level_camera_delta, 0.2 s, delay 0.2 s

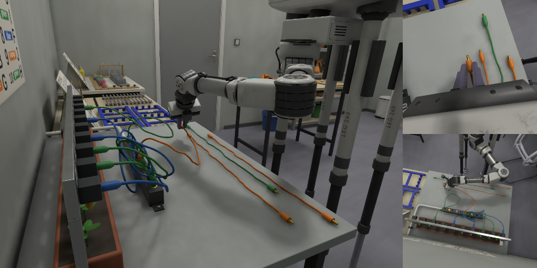R -67 305 966, -11 83 55, 93 -11 36, 13. Base. Camera 370, 1 33 94, 100 -3 0

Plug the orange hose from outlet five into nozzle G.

R450399450496434502488 B500500500
